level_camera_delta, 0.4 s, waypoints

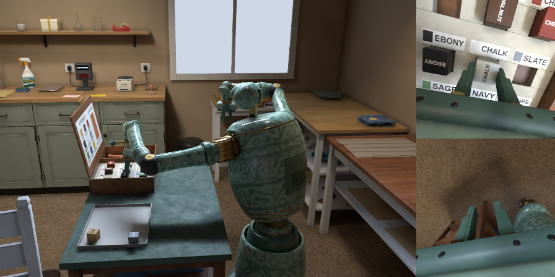R 122 664 2218, 4 99 17, 96 1 -26, 30. L -396 762 1698, -18 98 -2, -10 0 100, 35. Base. Camera 834, 0 33 94, 100 -1 0

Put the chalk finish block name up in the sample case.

R500500500 L500500500499499499510 B500500500
